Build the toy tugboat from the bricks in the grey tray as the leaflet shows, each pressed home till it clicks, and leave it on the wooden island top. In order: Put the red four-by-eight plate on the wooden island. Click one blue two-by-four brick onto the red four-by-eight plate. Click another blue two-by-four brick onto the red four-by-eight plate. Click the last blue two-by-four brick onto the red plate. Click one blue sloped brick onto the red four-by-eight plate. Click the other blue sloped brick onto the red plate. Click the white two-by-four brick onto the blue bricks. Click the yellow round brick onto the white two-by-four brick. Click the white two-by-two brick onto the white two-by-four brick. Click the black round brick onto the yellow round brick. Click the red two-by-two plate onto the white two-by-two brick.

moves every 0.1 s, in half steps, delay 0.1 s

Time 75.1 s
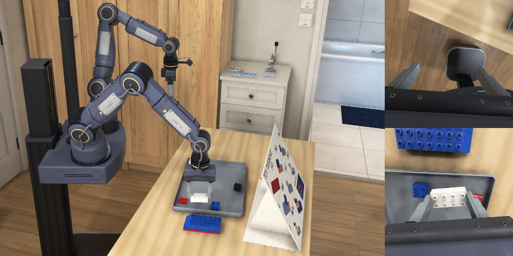C525 R513730605500600500400500502062e457617610 L480683752500600500502500400110e410595769

R519494408500512500500
R520502412500510500500
R517506423500510500500
R512512438498508501500
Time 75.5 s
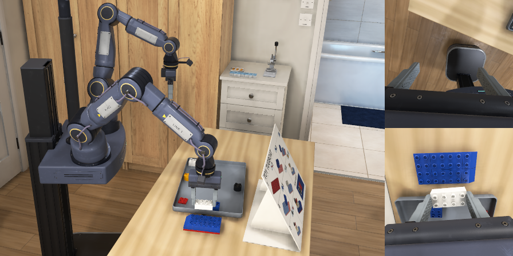C525 R518727587500600501400500510062e457621604 L481683752500600500502500400110e410595769

R506516460497506499500
R503516478499504498500
R501510491
hold
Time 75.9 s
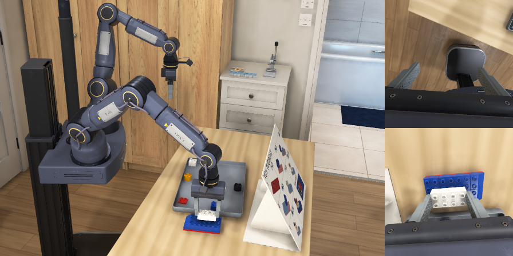C525 R520731578500600500401500515062e460626600 L481683752500600500502500400110e410595769

hold
hold
R499502503
R499506503
R498506501
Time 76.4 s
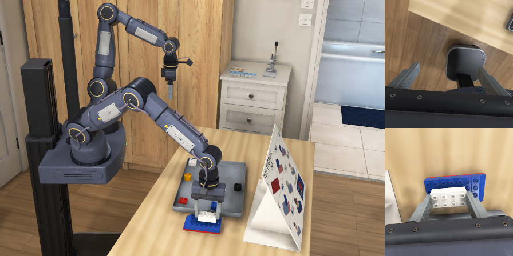C525 R520732577500600500401500515062e460627600 L480683752500600500502500400110e410595769

R498504501
R498504501
R498504501
R498508501
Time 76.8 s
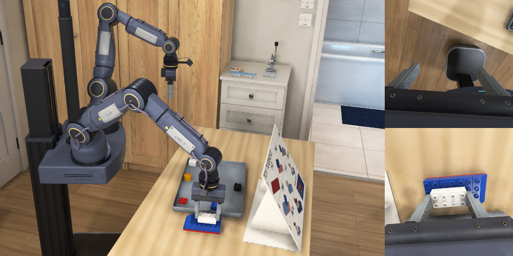C525 R520733577500600500401500515062e461628600 L481683752500600500502500400110e410595769

R498514501
R498520501
R498526501
hold
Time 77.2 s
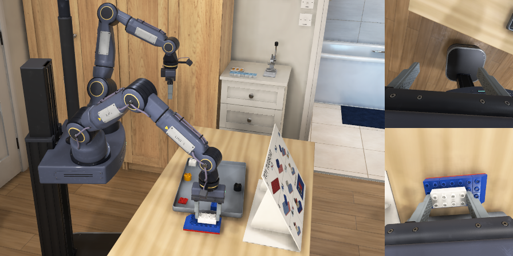C525 R520733577500600500401500515062e461628600 L480683752500600500502500400110e410595769

R498522501
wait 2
R498510501
R498500501500500500512
R498498501
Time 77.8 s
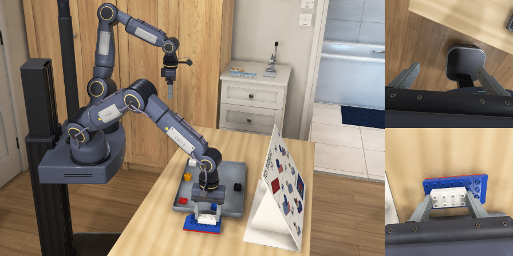C525 R520734577500600500401500515062e461629600 L480683752500600500502500400110e410595769

hold
hold
hold
hold
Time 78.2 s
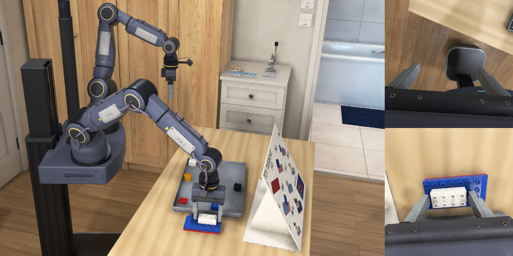C525 R520734577500600500401500515074e461628600 L481683752500600500502500400110e410595769

R499494503
R499476503e491492497
R496458508500494500500
R490454526500482500500
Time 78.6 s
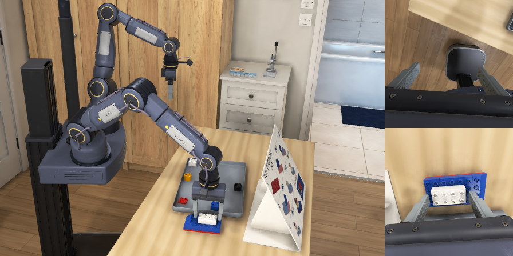C525 R520731578500600500401500515074e460627600 L481683752500600500502500400110e410595769

R488462554500468500469
R484476568500462500500
R482488575500462500500
R481494579500460500500
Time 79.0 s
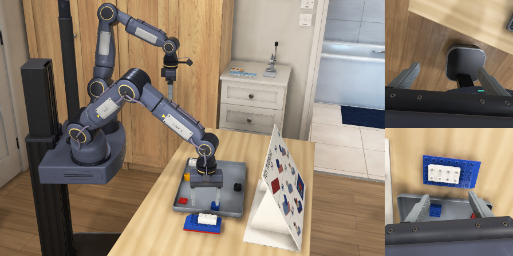C525 R517724589500600500400500492066e456620603 L481683752500600500502500400110e410595769

R481496578500462500500
R480498576500462500500
R481500578500460500500
R482500575501462502500
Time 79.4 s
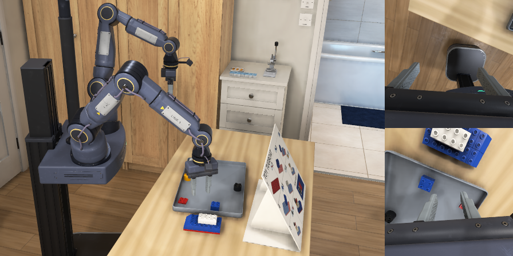C525 R514724605501600500407500464043e453615607 L481683752500600500502500400110e410595769

R482498575500462500500
R482498575500462500500
R481498578500460500500
R481500578500462500500
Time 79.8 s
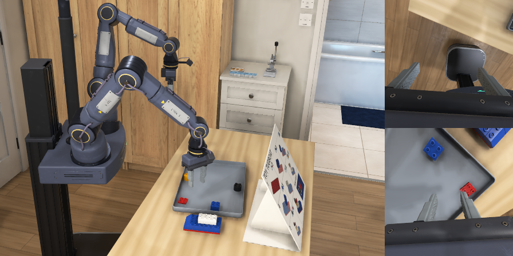C525 R510724621500600500421500439043e453613611 L480683752500600500502500400110e410595769

R481500578500462500500e504498513
R481500578500460500500
R482500575501462502500
R482504575501462502500
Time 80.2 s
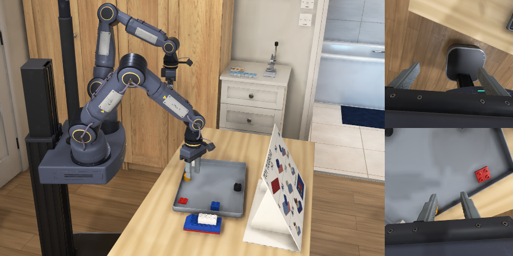C525 R507724637500600500442500419043e454612615 L480683752500600500502500400110e410595769

R482510575500460500500
R482522569502462499500
R483530560502464499500
R490534541500472500500
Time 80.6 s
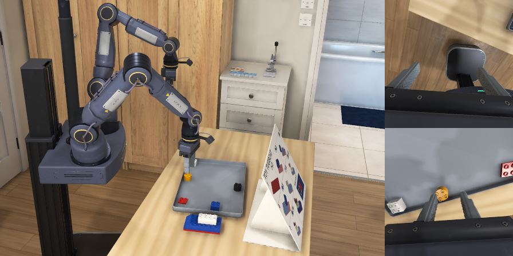C525 R503728652500600500467500406043e457613621 L480683752500600500502500400110e410595769

R494530521500480500500
R497518505
hold
hold
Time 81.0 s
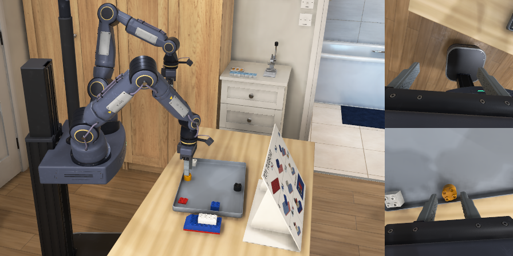C525 R503733657500600500479500402043e462616624 L481683752500600500502500400110e410595769

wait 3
R497500499
hold
hold
R497498499
hold
hold
R497506499
R497514499
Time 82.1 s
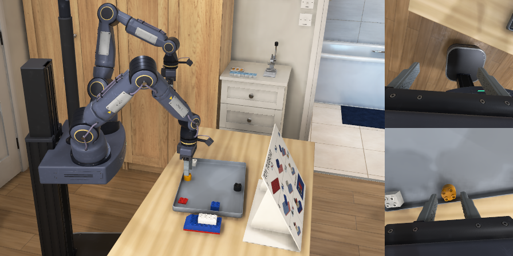C525 R502733656500600500478500402043e462616623 L481683752500600500502500400110e410595769

R497522499
R498524501
R498520501
R498512501
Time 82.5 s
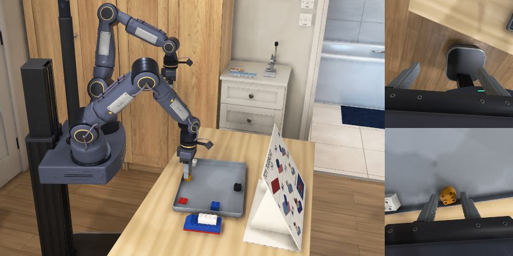C525 R502737656500600500478500402043e464618624 L481683752500600500502500400110e410595769

R497506499
hold
hold
R498498501500500500460
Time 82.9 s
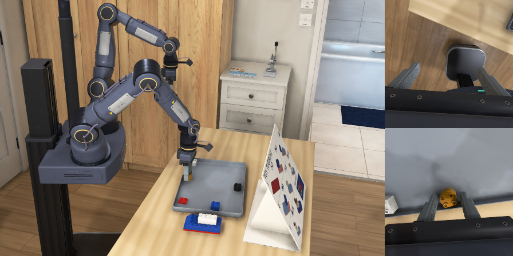C525 R502739656500600500478500402043e465619625 L481683752500600500502500400110e410595769

R498498501500500500460
R498498501500500500460
hold
R500500500499500498461
hold
R497496499
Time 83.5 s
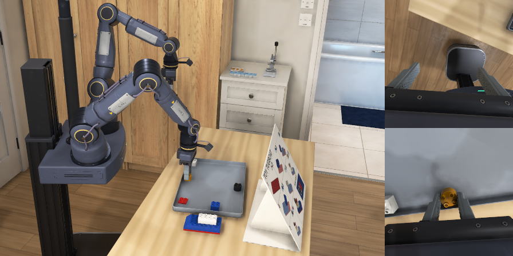C525 R502739656500600500478500402030e465619625 L480683752500600500502500400110e410595769

R497480499
R499458496
R503436484500502500500
R507428464500504500500
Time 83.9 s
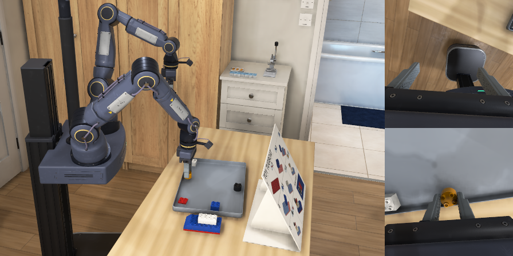C525 R502735656501600500478500402030e462616624 L481683752500600500502500400110e410595769

R515444436501506502500
R522466411501506502500
R527486395500506500500e483506447
R527496395499506498500
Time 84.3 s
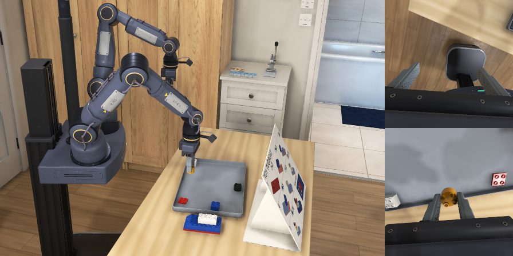C525 R506724644500600500475500403030e455612616 L480683752500600500502500400110e410595769

R525498395500508500500
R527498395500508500500
R526498397500506500500
R526500397497506499500
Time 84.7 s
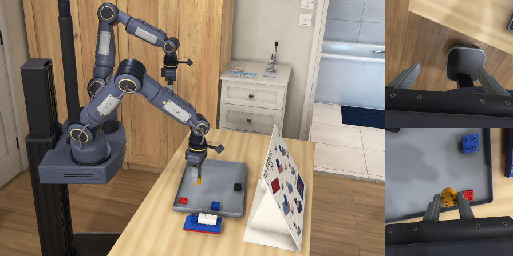C525 R512723621500600501470501405030e453615607 L481683752500600500502500400110e410595769

R528498397497508499500
R526498397500508500500
R526500397500506500500
R525502400499506498500
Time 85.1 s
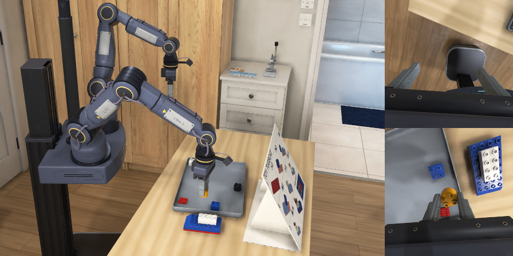C525 R518723600500600500465500406030e453620600 L481683752500600500502500400110e410595769

R521504414497506499500
R517508427498506501500
R513512450500504500500
R507516468
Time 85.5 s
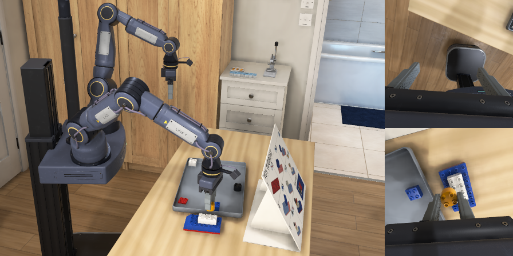C525 R522724581500600500461500408030e456627595 L480683752500600500502500400110e410595769

R502510487
hold
hold
hold
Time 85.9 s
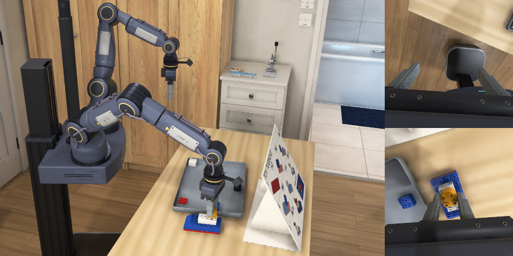C525 R524727576500600500460500408030e457630593 L480683752500600500502500400110e410595769

hold
hold
R499498503
hold
R499498503
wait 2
R499500503500502500500
R499502503
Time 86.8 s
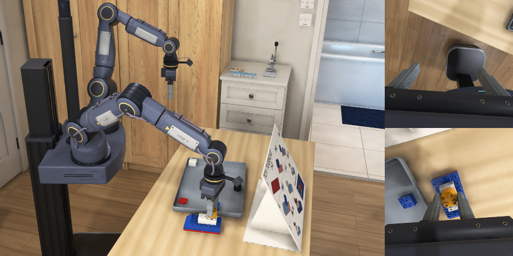C525 R524727577500600500460500408030e457630593 L481683752500600500502500400110e410595769

R499504503
R498504501
R496504501
R498504501e498506494
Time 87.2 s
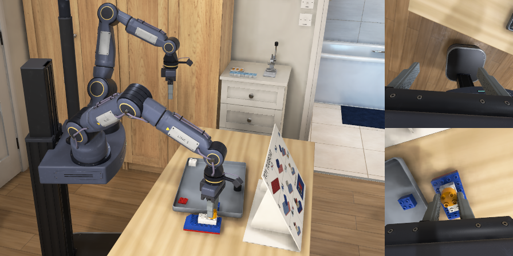C525 R524728577500600500459500409030e458630593 L481683752500600500502500400110e410595769

R498508501
R498512501
R498516501
R498518501
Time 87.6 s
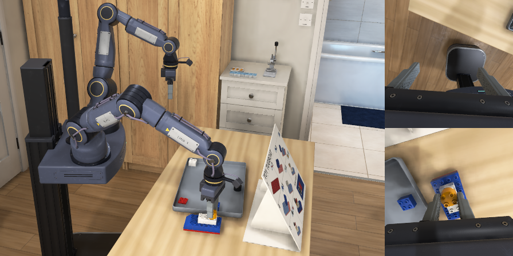C525 R524729577500600500459500409030e457631592 L480683752500600500502500400110e410595769

R498514501
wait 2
R498506501
R498500501500500500512
R498498501
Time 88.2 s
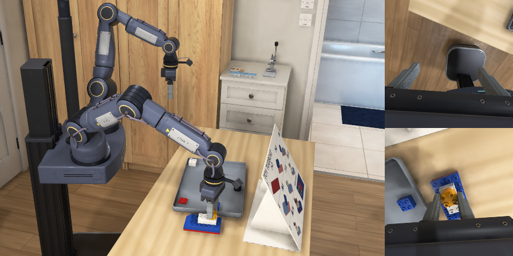C525 R524729577500600500459500409030e458631592 L480683752500600500502500400110e410595769

hold
hold
hold
hold
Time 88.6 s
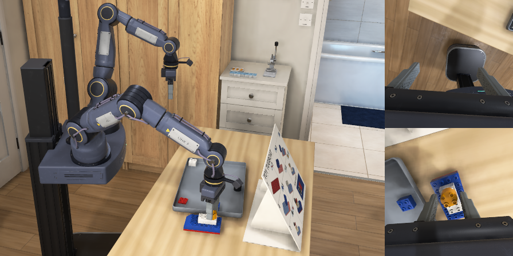C525 R524729577500600500459500409042e458631592 L481683752500600500502500400110e410595769

R497494503
R497476503
R497456509
R492452542500498500500
R487460578500496500495
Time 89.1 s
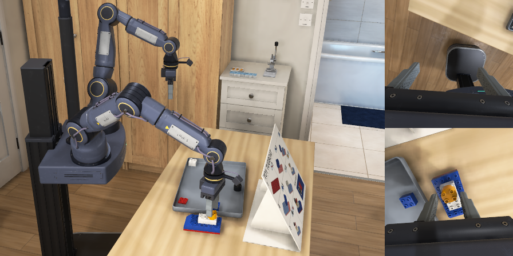C525 R524725577500600500459500409042e456629593 L481683752500600500502500400110e410595769

R484476602500494500500
R482490609500494500500
R482498615500494500500
R482498615500494500500
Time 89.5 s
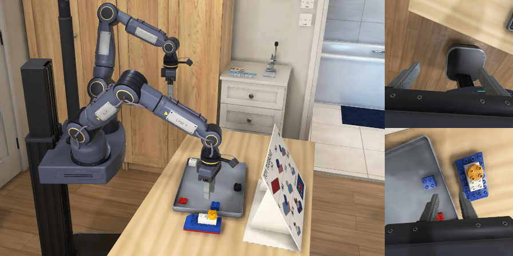C525 R521719596500600500463500407037e454620600 L480683752500600500502500400110e410595769

R482498615500494500500e504484532
R481498613500494500500
R479498614500494500500
R480498615502494499500
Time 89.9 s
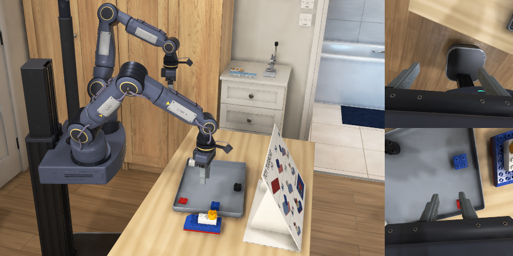C525 R518719620500600499467500406037e454616608 L480683752500600500502500400110e410595769

R481500613502494499500
R481500611501494502500
R483498610501494502500
R482500615500494500500
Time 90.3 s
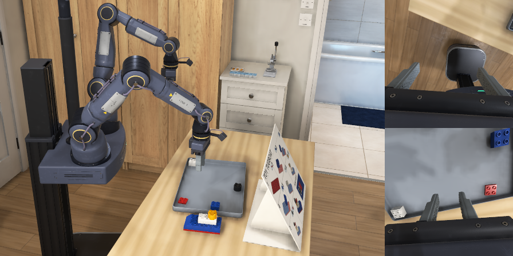C525 R514719644500600500471500404037e457614617 L481683752500600500502500400110e410595769

R481504613500494500500
R481508611502494499500e525512553
R483516610502494499500e530518555
R484526602502494499500
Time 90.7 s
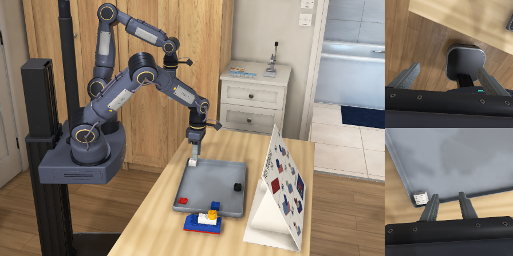C525 R511720669500600500475500403037e462614629 L480683752500600500502500400110e410595769

R484540583500494500500
R489548558
R493542532502498499500
R496532514502498499500
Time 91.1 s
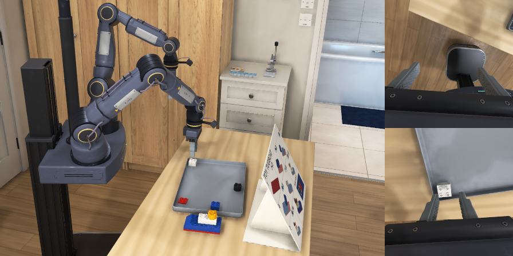C525 R508728686500600499479499402037e468620641 L481683752500600500502500400110e410595769

R499516503
R498506501
hold
hold
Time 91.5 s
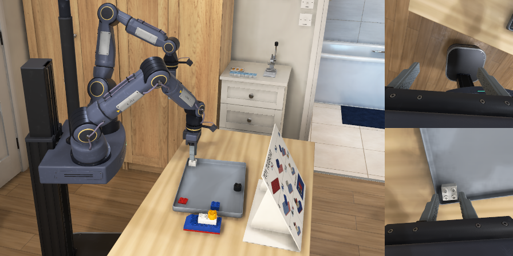C525 R508733688500600500479500402037e470622643 L481683752500600500502500400110e410595769

hold
hold
R499498496
hold
hold
R497500499
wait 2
R497506499
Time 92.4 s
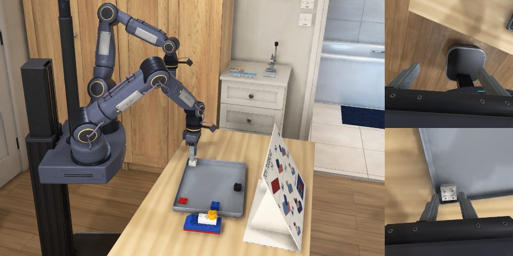C525 R508733688500600500479500402037e470622643 L481683752500600500502500400110e410595769

R497514499
R497516499
R497514499
hold
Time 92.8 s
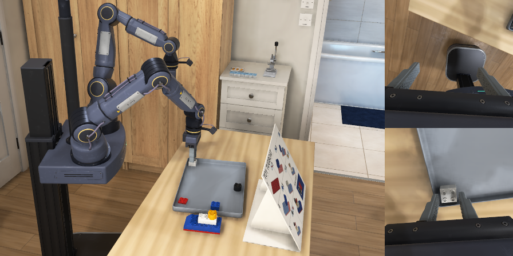C525 R508736688500600500479500402037e471623644 L481683752500600500502500400110e410595769

hold
hold
R499498498500500500463
hold
hold
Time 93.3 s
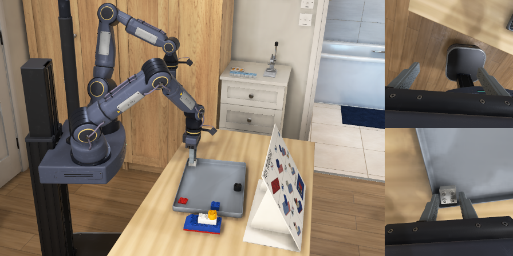C525 R508736688500600500479500402037e471624644 L480683752500600500502500400110e410595769

hold
hold
hold
R498488501
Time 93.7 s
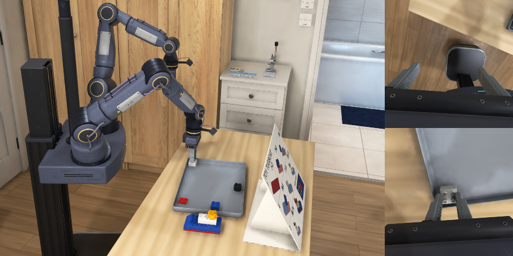C525 R508736688500600500479500402025e471624644 L481683752500600500502500400110e410595769

R498466501
R498438492
R500418479500498500500
R502418453
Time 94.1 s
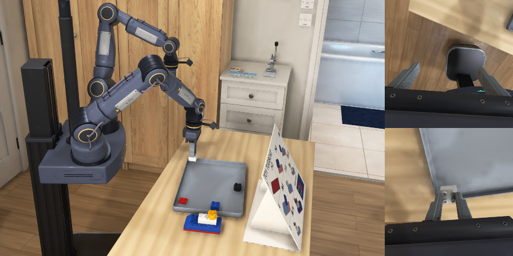C525 R508728687500600500479500402025e468620642 L481683752500600500502500400110e410595769

R505434423
R505462398500498500500e467480429
R507482389e473488429
R507492384e473492435
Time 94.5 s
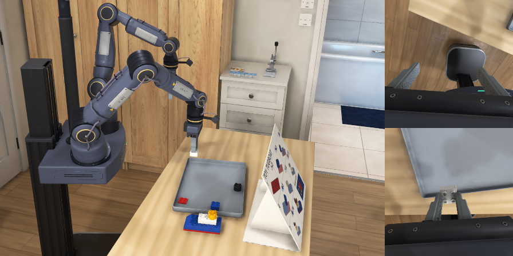C525 R509716670500600500481500402025e460613630 L480683752500600500502500400110e410595769

R506498387e475496443
R507500384498498501500
R507498384
R507498389
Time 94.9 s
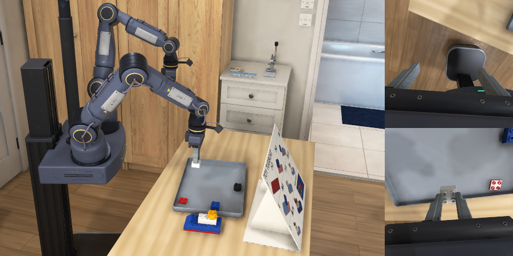C525 R511716646500600500482500402025e454612617 L480683752500600500502500400110e410595769

R507498384
R507498384500498500500
R506500387
R506500387
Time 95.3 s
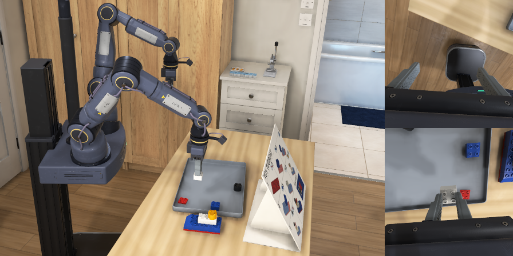C525 R512715622500600500483500401025e450612608 L481683752500600500502500400110e410595769

R508498386499498498500
R508498386
R506500387
R505502398
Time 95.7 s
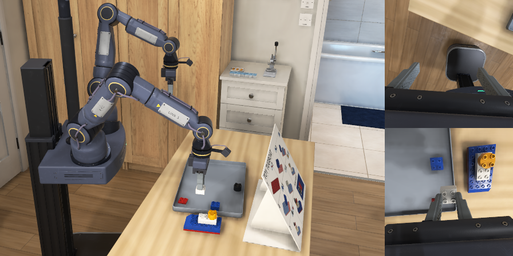C525 R514715598500600500484500401025e447615600 L480683752500600500502500400110e410595769

R504506408e504528465
R503510430498498501500
R502516453
R500514475
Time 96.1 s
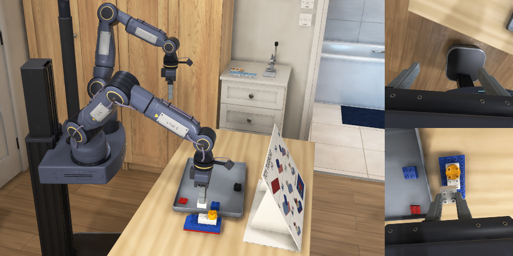C525 R515717580500600500485500401025e448620594 L481683752500600500502500400110e410595769

R499506490
hold
R498498501
hold
hold
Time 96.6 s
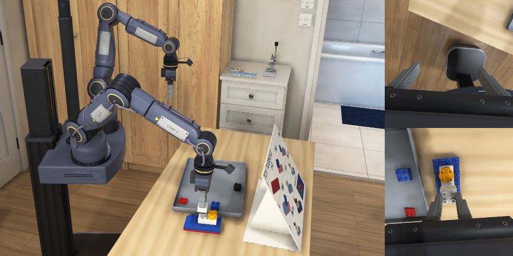C525 R515719578500600500485500401025e448622592 L480683752500600500502500400110e410595769

hold
R499498504
hold
hold
hold
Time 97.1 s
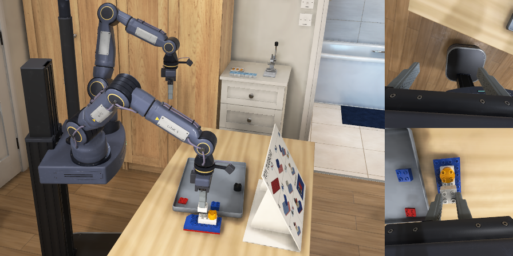C525 R516719578500600500485500401025e449622593 L481683752500600500502500400110e410595769

R498506501
R498514501
R498520501
R500520500
R502518499
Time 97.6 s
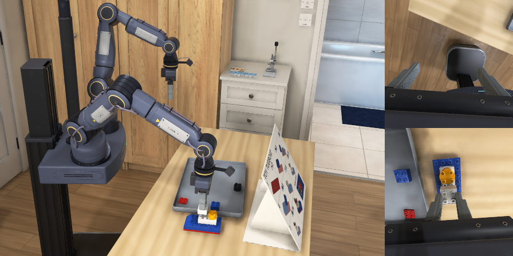C525 R516722578500600500485500401025e450623592 L481683752500600500502500400110e410595769

R503512501
R501506502
R499504503
R498504501
